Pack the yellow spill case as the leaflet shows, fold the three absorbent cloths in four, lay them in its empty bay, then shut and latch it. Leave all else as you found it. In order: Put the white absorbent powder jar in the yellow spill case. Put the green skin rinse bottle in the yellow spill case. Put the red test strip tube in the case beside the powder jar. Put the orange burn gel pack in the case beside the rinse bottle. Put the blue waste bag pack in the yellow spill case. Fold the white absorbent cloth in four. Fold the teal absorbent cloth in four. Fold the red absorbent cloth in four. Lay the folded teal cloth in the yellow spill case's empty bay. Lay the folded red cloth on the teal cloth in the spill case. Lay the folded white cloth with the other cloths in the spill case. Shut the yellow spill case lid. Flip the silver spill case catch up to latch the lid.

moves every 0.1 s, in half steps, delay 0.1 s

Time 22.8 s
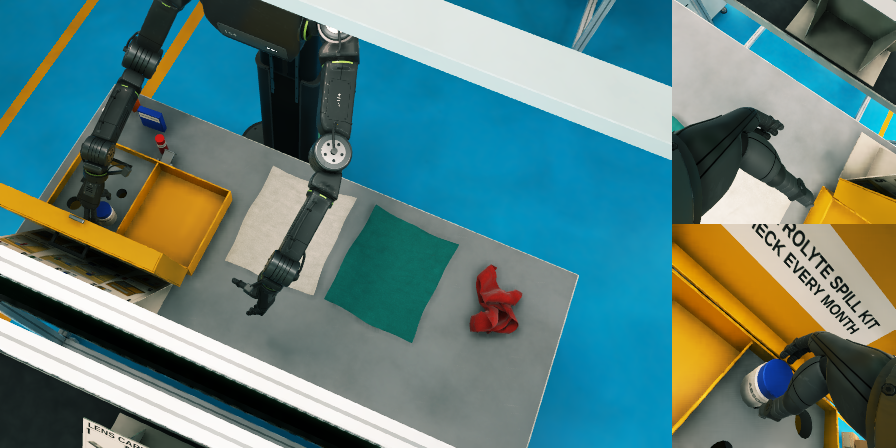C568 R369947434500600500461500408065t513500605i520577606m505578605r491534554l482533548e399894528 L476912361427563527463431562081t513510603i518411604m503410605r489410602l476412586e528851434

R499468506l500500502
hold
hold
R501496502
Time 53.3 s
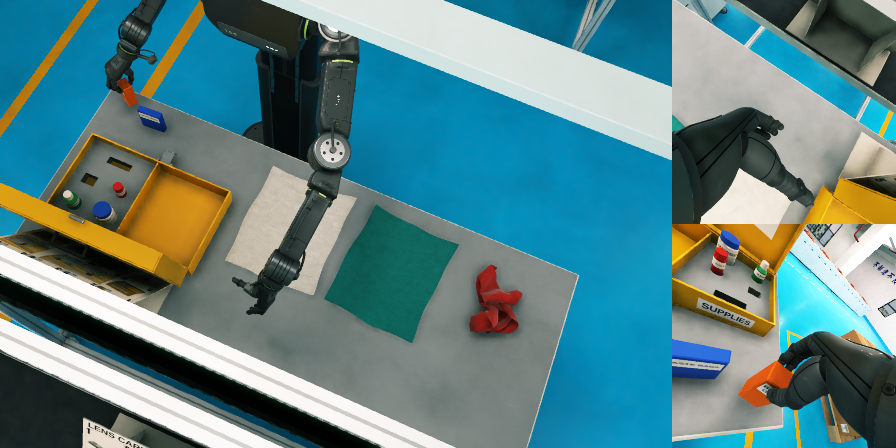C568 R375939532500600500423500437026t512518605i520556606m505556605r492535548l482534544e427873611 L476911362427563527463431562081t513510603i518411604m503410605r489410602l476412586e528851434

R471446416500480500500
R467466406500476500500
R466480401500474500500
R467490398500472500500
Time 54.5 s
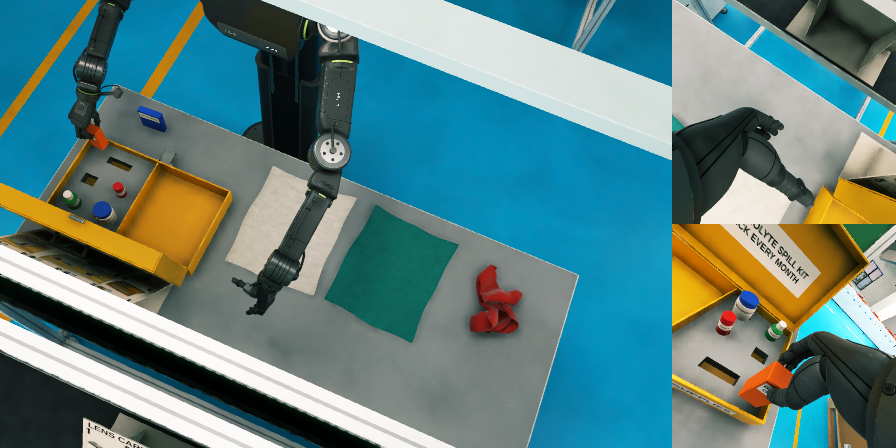C568 R359931486500600500453500412026t512518605i520556606m505556605r491535547l482535543e386878582 L476911361427563527463431562081t513510603i518411604m503410605r489410602l476412586e528851434

R467510398498486501500
R467524406497490500500
R473538416497492500500
R482544440
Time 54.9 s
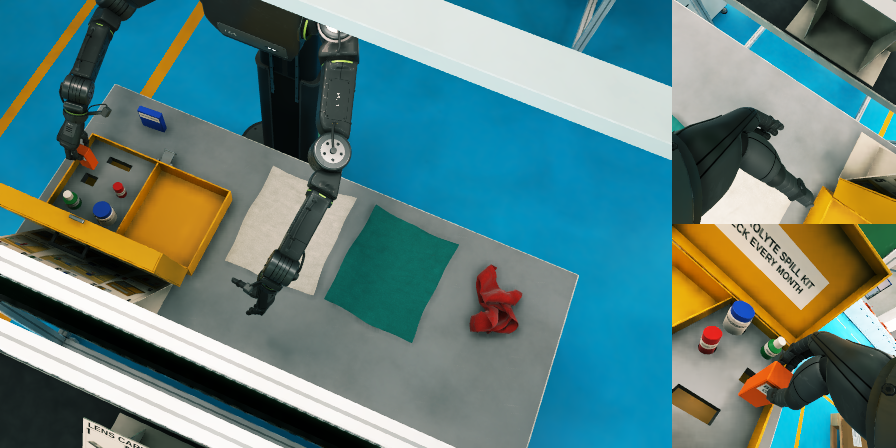C568 R353933470500600500459500409026t512518605i520556606m505556605r491535547l482535543e381881566 L476912361427563527463431562081t513510603i518411604m503410605r489410602l476412586e528851434

R492542465
R499528486
hold
hold
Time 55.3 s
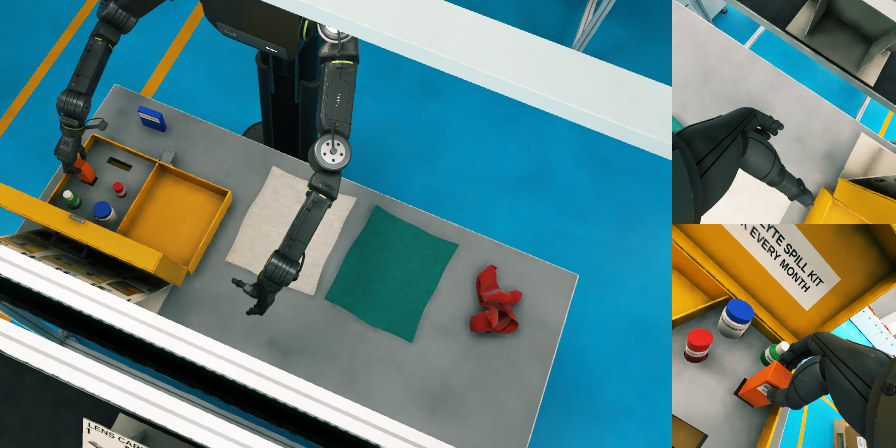C568 R352940464500600499461500408026t512518605i520556606m505556605r491535547l482535543e382884557 L476912361427563527463431562081t513510603i518411604m503410605r489410602l476412586e528851434

hold
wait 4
R504498502
hold
R504498502
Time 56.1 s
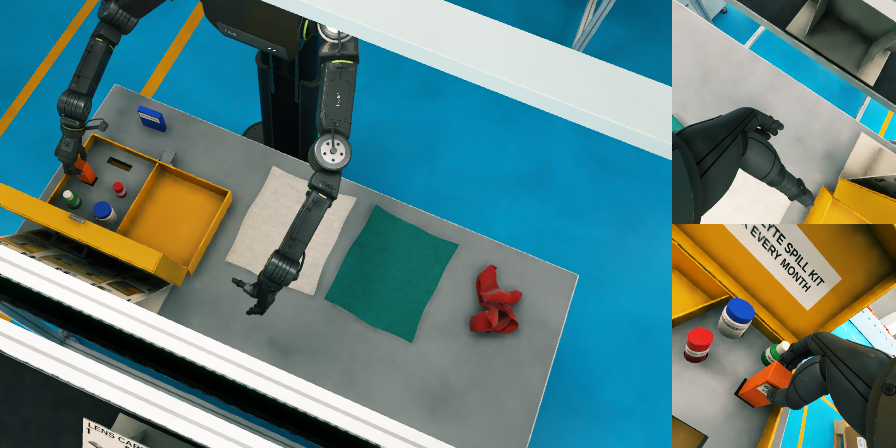C568 R352940464500600499461499408026t512518605i520556606m505556605r491535547l482535543e383884557 L476911361427563527463431562081t513510603i518411604m503410605r489410602l476412586e528851434

hold
R503498503
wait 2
R503500500
R502502499
R503510497
R503516497
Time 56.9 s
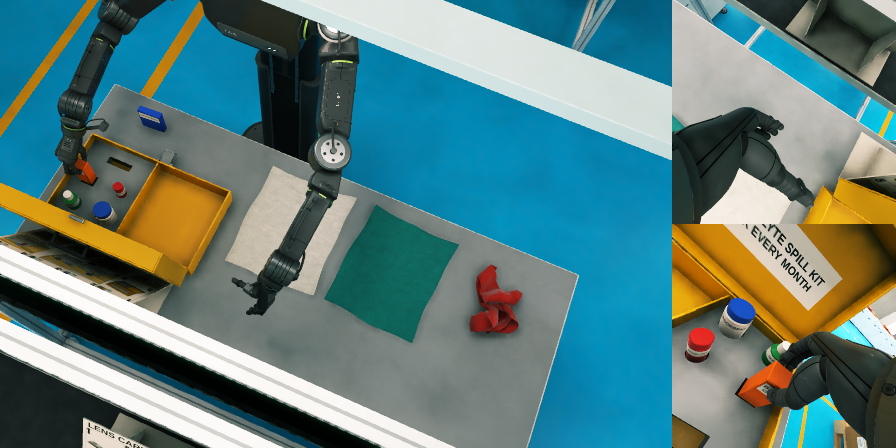C568 R352940464500600499461499408026t512518605i520556606m505556605r491535547l482535543e383885557 L476911361427563527463431562081t513510603i518411604m503410605r489410602l476412586e528851434

R503522500
R503524500
R501524502
R501524502
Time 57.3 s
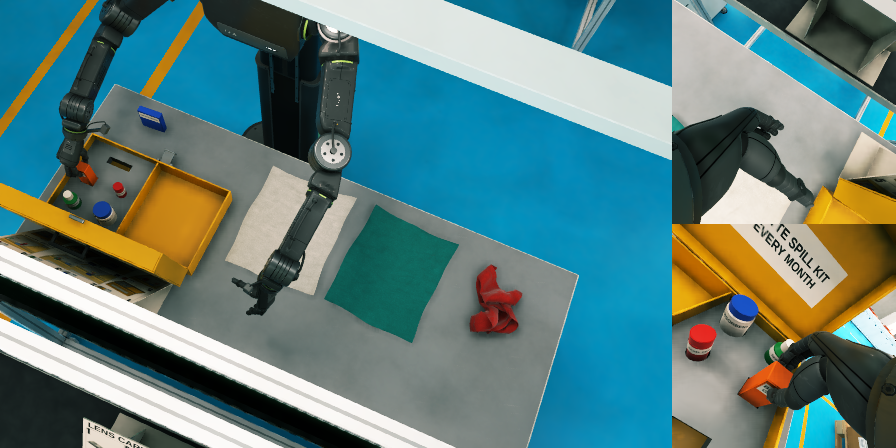C568 R352944464500600499461499408026t512518605i520556606m505556605r491535547l482535543e384886556 L476912361427563527463431562081t513510603i518411604m503410605r489410602l476412586e528851434

R501524502
R501524502
R503520500
R501514502
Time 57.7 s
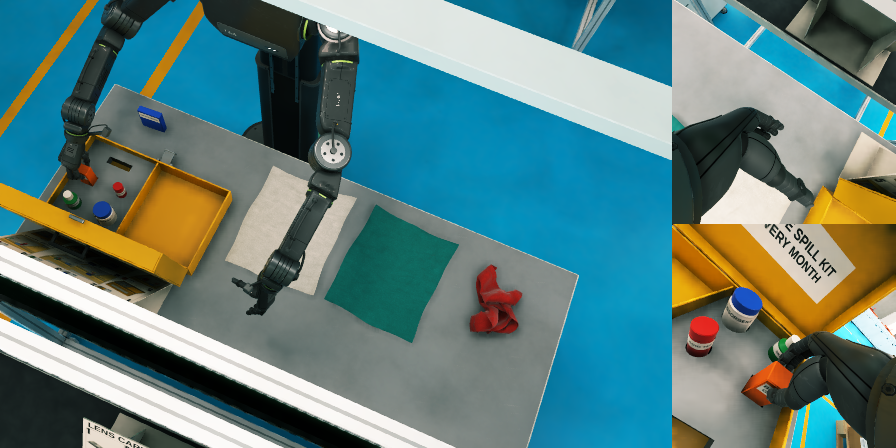C568 R352948464500600499461499408026t512518605i520556606m505556605r491535547l482535543e385887555 L476911361427563527463431562081t513510603i518411604m503410605r489410602l476412586e528851434

hold
hold
R503502503t501514497i499491498m500495499r500501499
hold
hold
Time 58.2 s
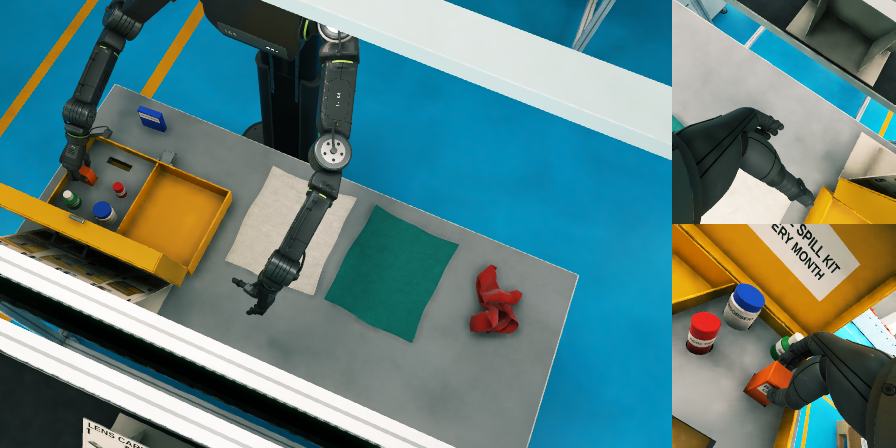C568 R352949464500600499461499408025t512518605i520556606m505556605r491536547l482535543e385887554 L476911361427563527463431562081t513510603i518411604m503410605r489410602l476412586e528851434

Rt500507499i499496499m500497499
Rt501500500i500500499m500500499r500499500
Rt500499500i500501500m500501500
Rt500499500i500502500m500502500
Rt500498500i500502500m500502500
Rt500497500i500503500m500503500
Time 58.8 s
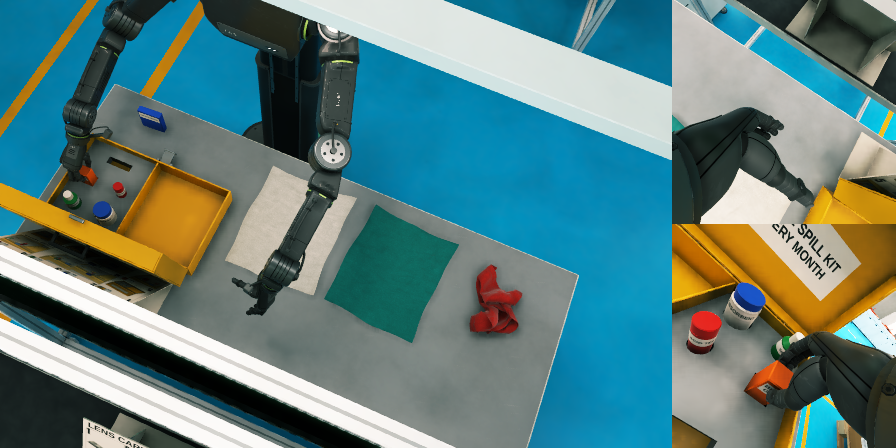C568 R352950464500600499461499408029t512516605i520558606m505558605r491535547l482535543e385887554 L476912361427563527463431562081t513510603i518411604m503410605r489410602l476412586e528851434

R501498502t500492500i500510500m500509500r500500501l500499503
Rt500495500r500499505
Rt501497500r500499504l501498503
Rt501500500l501499504
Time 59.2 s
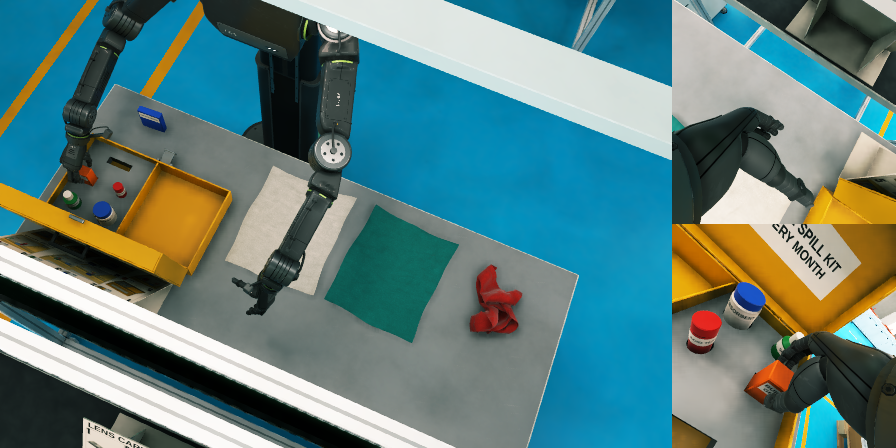C568 R352950464500600499461499408044t512510605i520567606m505566605r492534550l482534545e386887554 L476911361427563527463431562081t513510603i518411604m503410605r489410602l476412586e528851434

Rr500500502
Rl500500503
R503490503r500500502
R503474503r500500502
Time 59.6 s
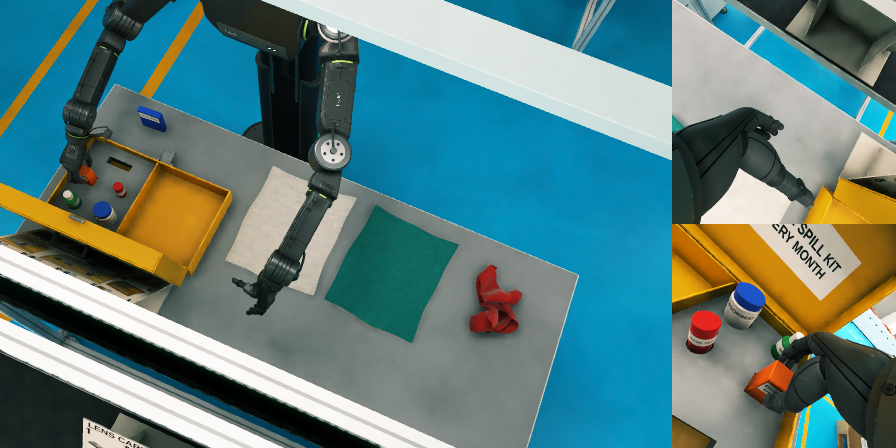C568 R352950464500600499461499408045t513510605i520568606m505567605r492534553l482533549e386887554 L476911361427563527463431562081t513510603i518411604m503410605r489410602l476412586e528851434

R502460506
R504450505r500500502
R504456505
hold
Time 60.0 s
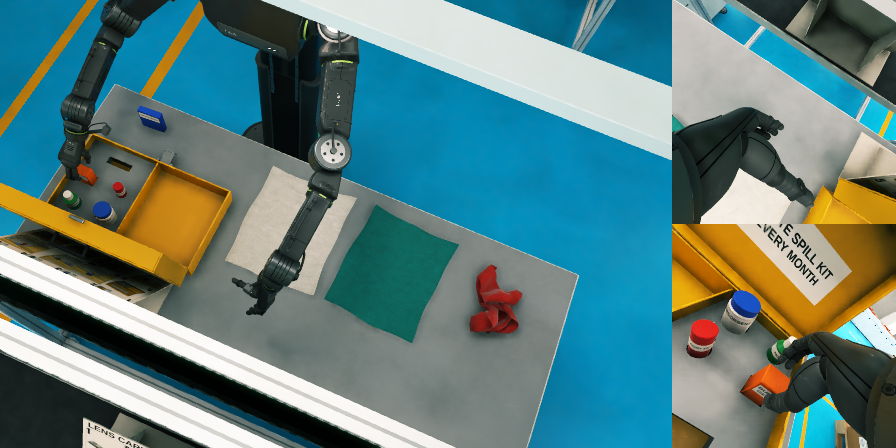C568 R352944464500600499461499408045t513510605i520568606m505567605r492534555l482533550e384886556 L476911361427563527463431562081t513510603i518411604m503410605r489410602l476412586e528851434

hold
hold
hold
hold
R509492511
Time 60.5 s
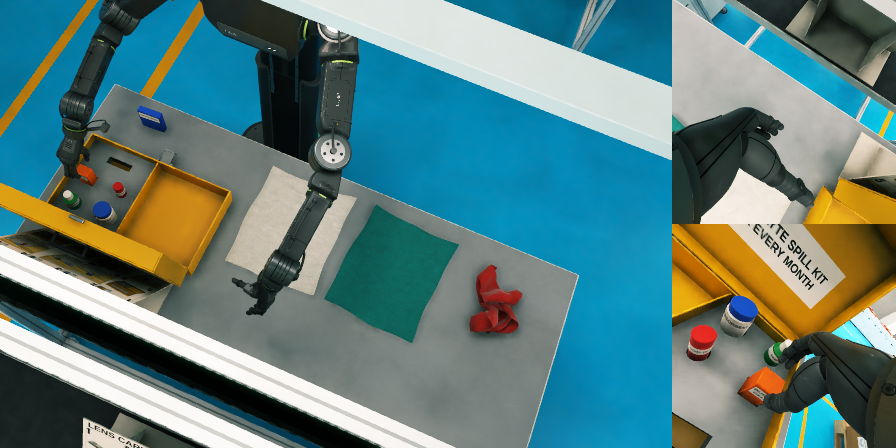C568 R352942464500600499461499408045t513510605i520568606m505567605r492534555l482533550e383885557 L476912361427563527463431562081t513510603i518411604m503410605r489410602l476412586e528851434

R516486523
R531478545
R544472564
R557478580
